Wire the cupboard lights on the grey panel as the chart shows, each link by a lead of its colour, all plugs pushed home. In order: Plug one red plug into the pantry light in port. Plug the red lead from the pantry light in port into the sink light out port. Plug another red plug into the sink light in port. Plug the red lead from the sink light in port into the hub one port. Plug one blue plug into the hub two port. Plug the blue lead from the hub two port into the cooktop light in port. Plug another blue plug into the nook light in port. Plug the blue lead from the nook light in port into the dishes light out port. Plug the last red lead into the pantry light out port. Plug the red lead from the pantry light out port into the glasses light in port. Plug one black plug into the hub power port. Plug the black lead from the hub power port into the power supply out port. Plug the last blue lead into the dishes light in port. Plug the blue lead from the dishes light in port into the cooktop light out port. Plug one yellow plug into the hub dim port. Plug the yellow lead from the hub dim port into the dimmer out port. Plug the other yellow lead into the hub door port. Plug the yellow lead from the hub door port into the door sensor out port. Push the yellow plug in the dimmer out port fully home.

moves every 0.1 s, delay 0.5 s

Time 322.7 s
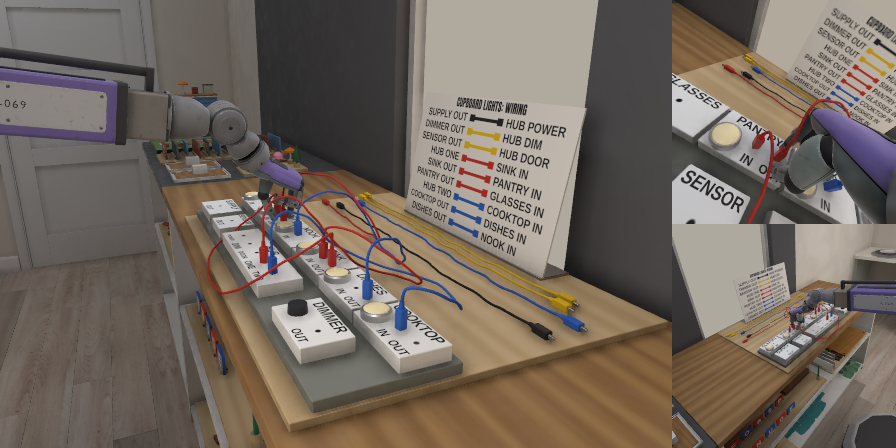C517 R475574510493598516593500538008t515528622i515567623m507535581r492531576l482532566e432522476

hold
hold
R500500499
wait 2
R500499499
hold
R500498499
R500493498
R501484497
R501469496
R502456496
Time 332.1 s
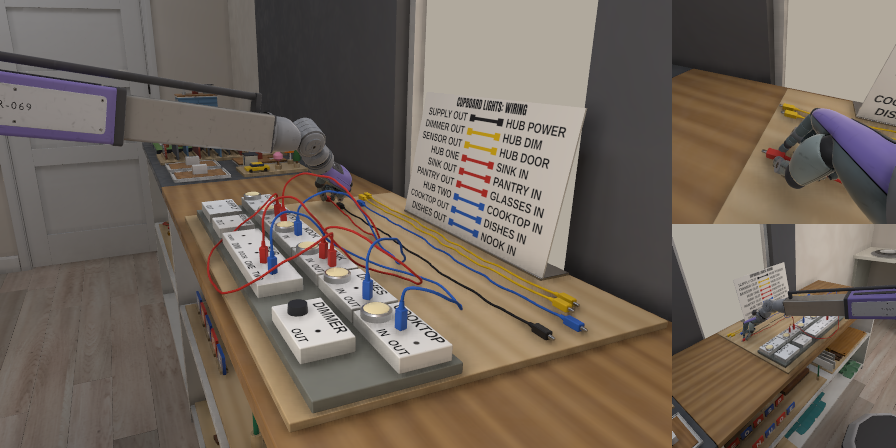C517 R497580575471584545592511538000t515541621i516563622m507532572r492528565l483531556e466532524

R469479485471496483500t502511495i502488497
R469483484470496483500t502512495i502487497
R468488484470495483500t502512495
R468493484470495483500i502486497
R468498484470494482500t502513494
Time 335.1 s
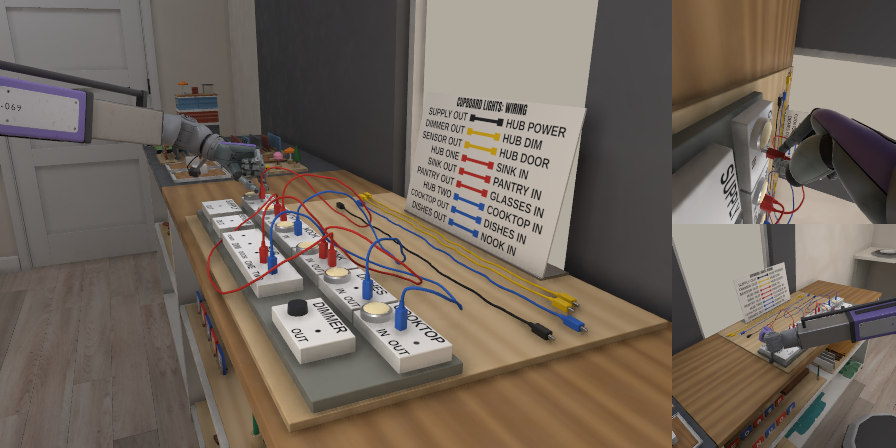C517 R458571551546555431584497554000t515541622i516563622m507533571r492529565l483531557e401535547

R502497496523499516500t503509497i502489498l500500501
R502497496519499513500t502510496i502487497
R501498498511500508500t501509497i501489498
Ri501490498l501500500
hold
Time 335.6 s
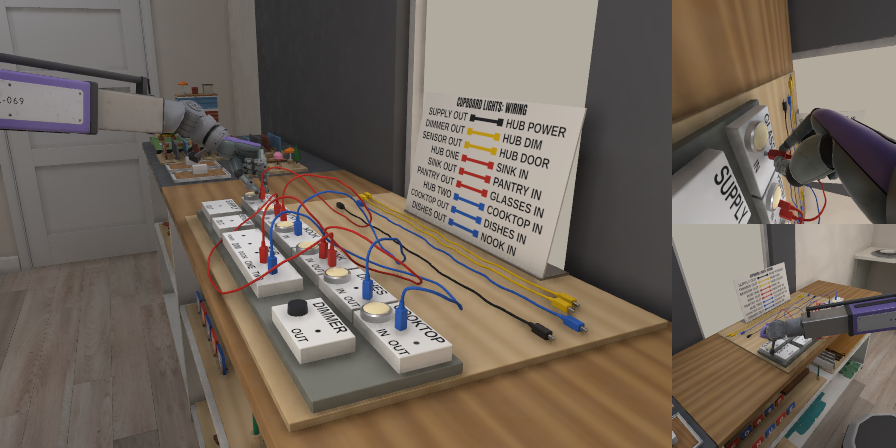C517 R458571551532581451585499553000t515543621i515565623m507533571r492529565l483531557e407525537

Rt502512495i502488497
Rt502515494i502485497
R499501498t503517492i503483495
R498503498t503519491i503480494
R498505498t504519491
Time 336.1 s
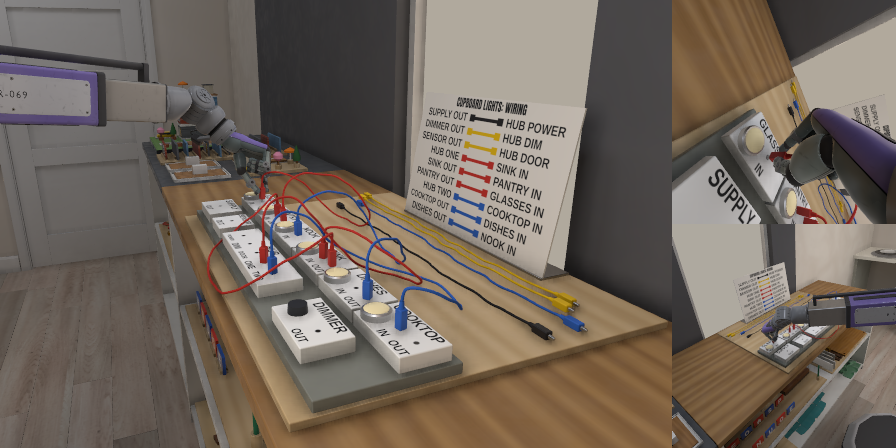C517 R458571551522591466585500553000t514541622i516564622m507533570r492529564l483531556e411520530

R499506498
R500506497
R500506497
R500507497
R500508497
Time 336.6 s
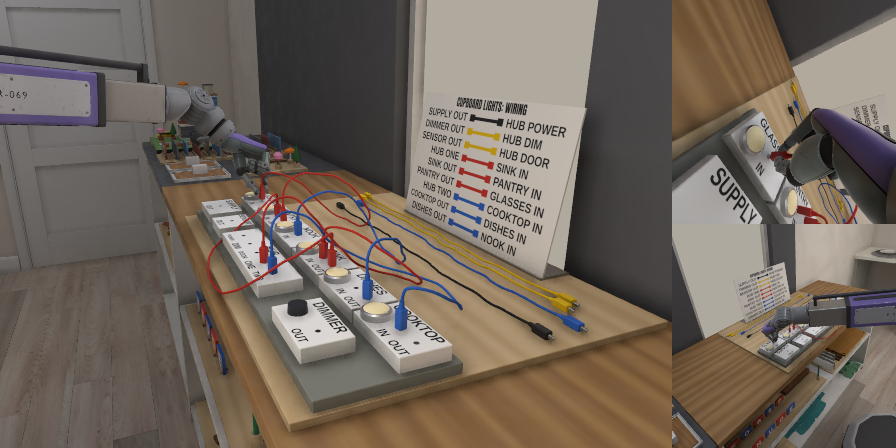C517 R458571550522591466585500553000t514543621i515564622m507533570r492529564l483531556e411521530

R500508498
R500505498
hold
hold
hold
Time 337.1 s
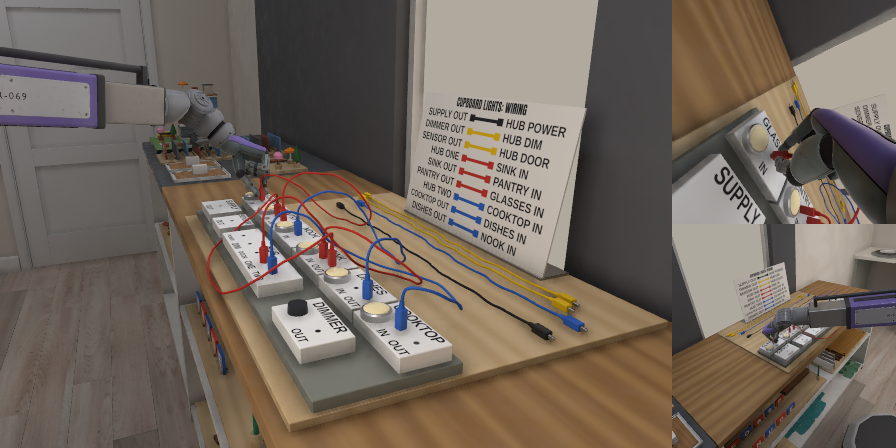C517 R458573550522591466585500553000t514543621i515564622m507533570r492529564l483531556e410523529

hold
R500504498t504520490i504476493
Rt504521490
R500505498
Rt505521490
R500506498
R500505498
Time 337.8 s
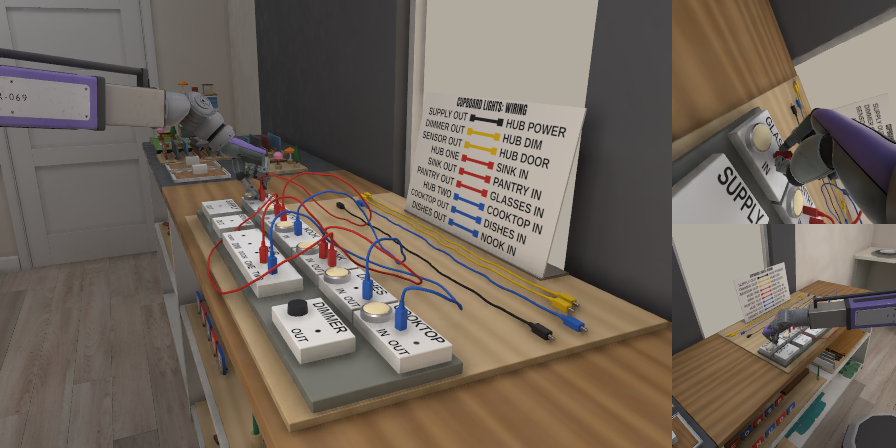C517 R458574550522591466584499553000t513543621i515564623m507533570r492529564l483531556e410523529

R500505498
R500505497
hold
hold
R500503497l500500501
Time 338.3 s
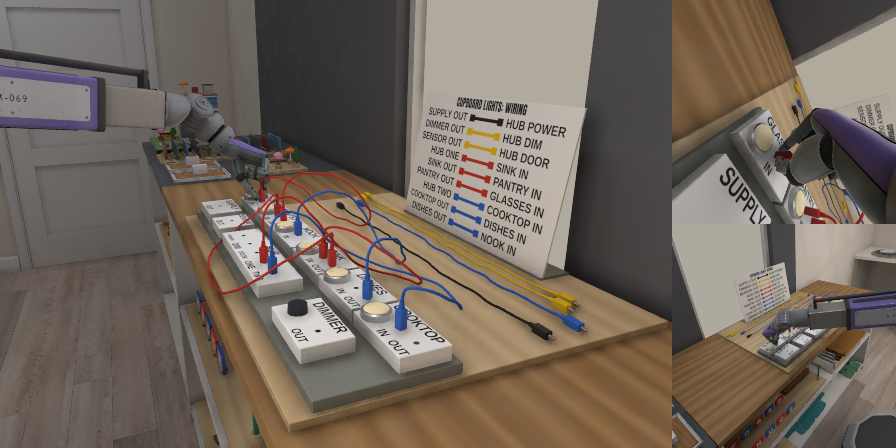C517 R458575550522591466584499554000t513543621i515564622m507533570r492529564l483531556e410524529

R500502497t504516492i503479494m500500502r500500501l500500502
R500501497t503503498i502489498m500500503r499501507l500500508
R500500497t502490501i500499500m500500511l500500510
Rt502487501i500502500m500502509r499502511
R499500497t501486501m500502507r500502509
Rt500493500m500501503
Rt500498500m500501503r500502505l500502505
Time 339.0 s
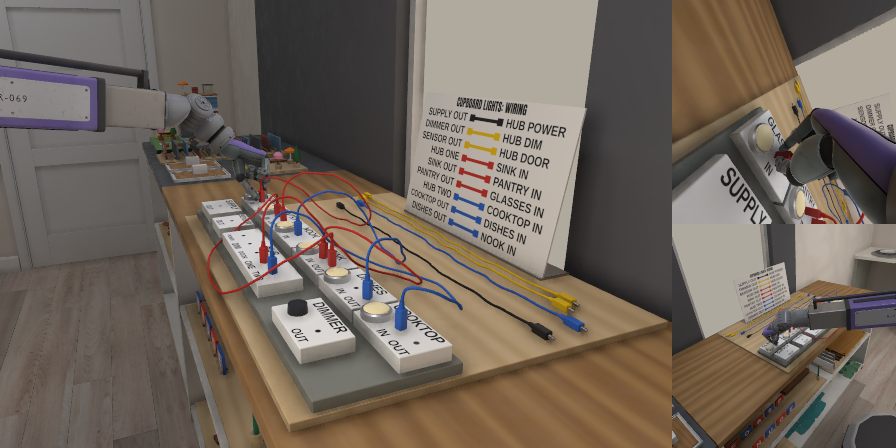C517 R458575551522591466584500554000t513543621i515564622m507533571r492529566l483531559e410524529

Rt500501500i500498500m500501503
R500496500m500501503
R498489502i500497499m500501503
R496477505m500501503r499501501
R495461506i500497499r500500499
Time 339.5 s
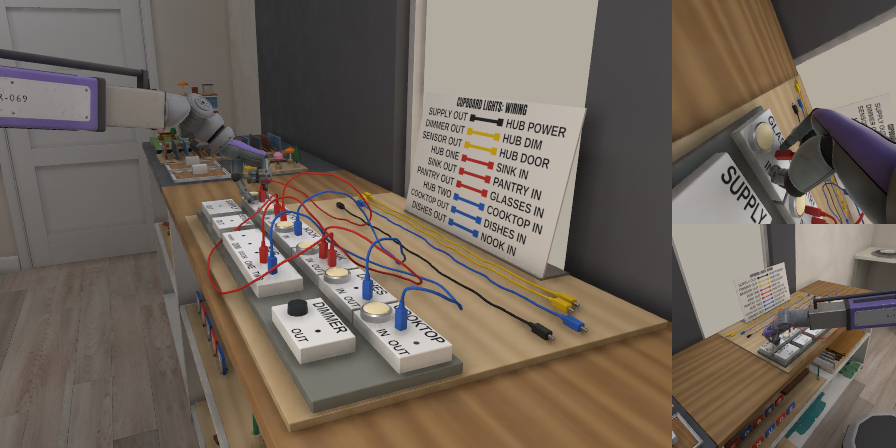C517 R457575550522591466585500553007t515529622i515568623m507535582r492531578l483531567e410524529

R499452501r500499498
R507449492499500499500i500500501
R519460477498501498500i500501501r500499498
R531476461497502498500
R540490451496502498500
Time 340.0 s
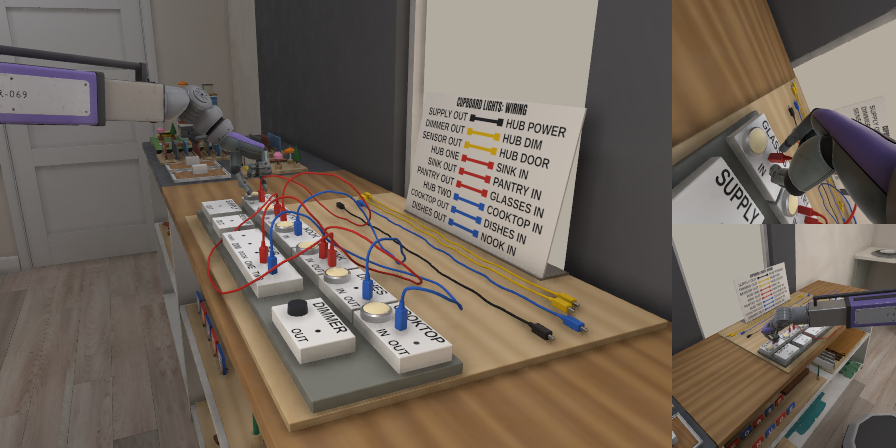C517 R456566552522591466585500553006t515529622i515565622m507536587r491532581l482533571e409517531

R542496448495502497500
R542497448495502496500
R542498448495502496500
R542499448495501497500
R542500448495501497500
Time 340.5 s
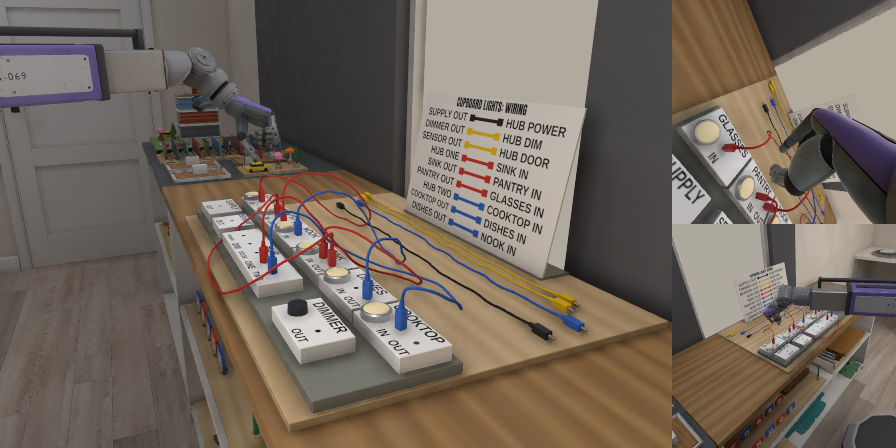C517 R467550539523590462585500552006t515529622i515565623m507536587r491532579l482533570e417504522

R542500448495502497500
R542500448495502497500
R542500448495502497500
R542500449495502496500
R542500448495502496500
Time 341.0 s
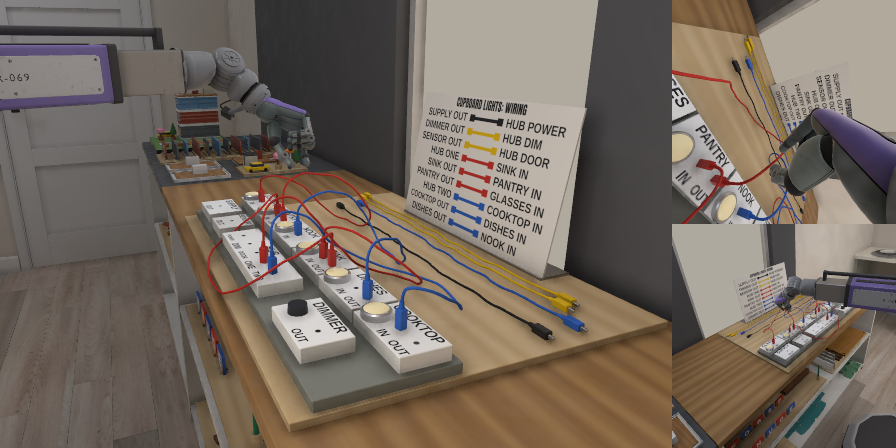C517 R488549513526585454587500550006t515529622i515565623m507536587r491532579l482533570e433505504

R542501448495502497500
R542501448495502497500
R541502450495501497500
R542503449495501497500
R542503449495502497500
